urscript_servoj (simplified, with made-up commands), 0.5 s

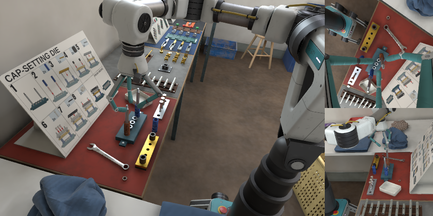R joints 92 22 -86 90 -91 93 -111, 514 27 138, 0 0 -100, 100 -2 0, 40, tips 0 -23 166, 25 14 174, -25 14 174. Torso joints 311. Base. Camera 313 574 597, 15 -79 -60, -96 -25 9
servoj([1.6125, 0.3785, -1.5018, 1.5677, -1.5969, 1.6270, -1.9363])
rq_move(197)
set_thumb([0.000, -0.023, 0.166])
set_index([0.025, 0.014, 0.174])
set_middle([-0.025, 0.014, 0.174])
set_torso([0.311])
set_base([0.000, 0.000, 0.0000])

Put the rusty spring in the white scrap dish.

servoj([1.5195, 0.3855, -1.5538, 1.5019, -1.6838, 1.5334, -2.0055])
rq_move(203)
set_thumb([0.000, -0.025, 0.167])
set_index([0.021, 0.013, 0.168])
set_middle([-0.021, 0.012, 0.167])
